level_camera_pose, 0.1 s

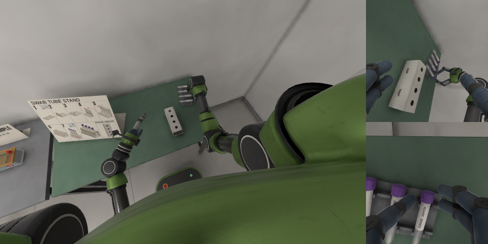R 85 779 598, 16 99 2, 44 -5 -89, 29, tips 0 -24 146, 12 23 147, -12 23 146. L -219 606 293, 17 45 88, 42 -84 35, 93, tips 0 56 146, 12 -55 146, -12 -54 147. Base. Camera 832, 0 89 45, 100 0 0
R521695400516599502544495411029t500500500i500500500m500500500 L445652323517545588542416535093t500500500i500500500m500500500 B500500500

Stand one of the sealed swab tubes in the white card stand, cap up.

R521696400516599502544495411030i500501500m500501500 Lt500501500
